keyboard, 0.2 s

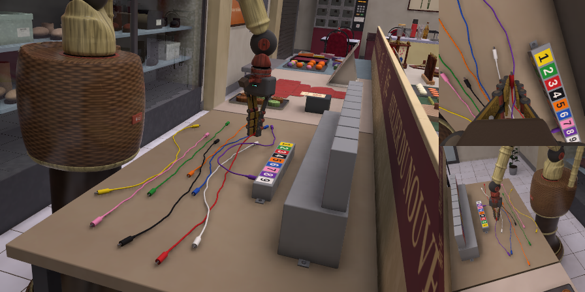R 145 402 1301, 1 100 0, 75 0 -66, 10. Base. Camera 486, 2 34 94, 100 -7 0

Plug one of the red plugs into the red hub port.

> r2 s12 e14 x10
